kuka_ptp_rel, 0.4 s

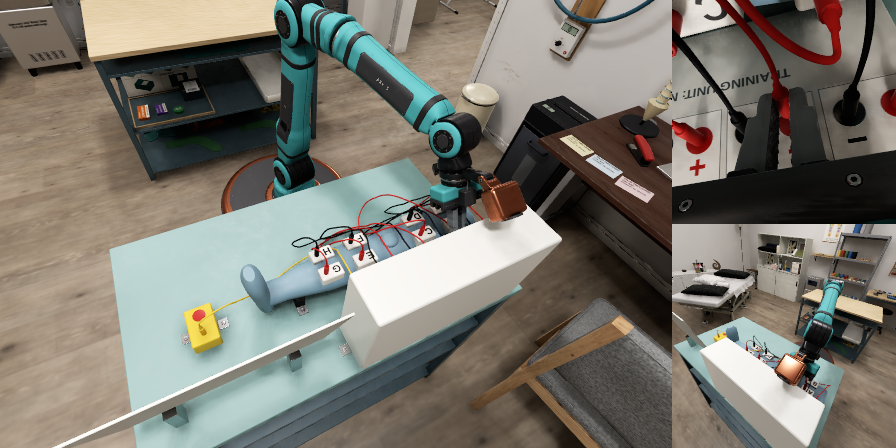R joints 5 1 97 -8 53 16, 772 -86 1007, 48 -16 -86, 31 95 0, 10. Base. Camera 900 -668 1651, -40 47 -79, 69 72 7

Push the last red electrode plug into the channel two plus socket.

PTP_REL {A1 0.18, A2 0.87, A3 -0.97, A4 0.12, A5 0.08, A6 -0.24}
GRIP(0.0)
